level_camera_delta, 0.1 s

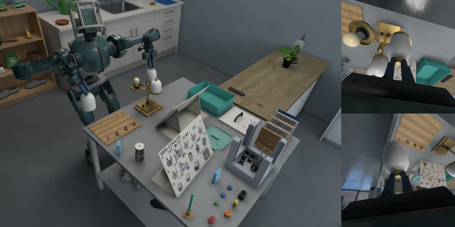R -409 781 1101, 43 90 -6, 15 -1 99, 18. L -76 872 1595, 18 97 -17, 68 0 73, 18. Base. Camera 1193, 5 63 77, 100 -8 0

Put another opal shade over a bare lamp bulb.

R500500500500500500482 L499502500500500500482 B500500500
